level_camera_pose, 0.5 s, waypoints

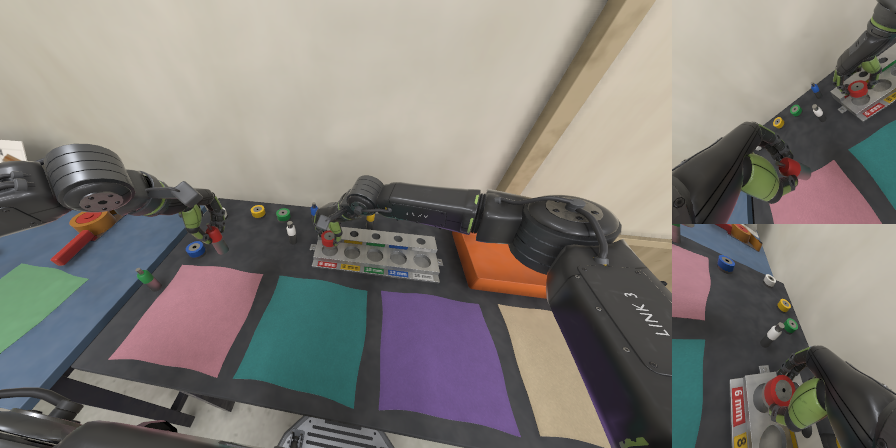R -18 470 439, 0 100 0, -67 0 74, 39, tips 15 21 125, 24 74 126, 6 76 125, -10 42 56, -22 42 51. L -265 345 336, 1 100 0, -15 0 -99, 17, tips 16 -27 125, 24 -61 125, 7 -58 125, -10 -43 56, -22 -42 51. Base. Head 9 43. Camera 1397, 0 69 72, 100 0 0
R495617360500600500433500574039t500500500i500500500m500500500r500500500l500500500 L434586334501600500485500401017t500500500i500500500m500500500r500500500l500500500 B500500500 E500500

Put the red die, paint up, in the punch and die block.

R494621360500600500432500574025t502526493i498486497m500487496 L434586334501600500485500401001t501479494i498511496m498511495r500501500 B500501500
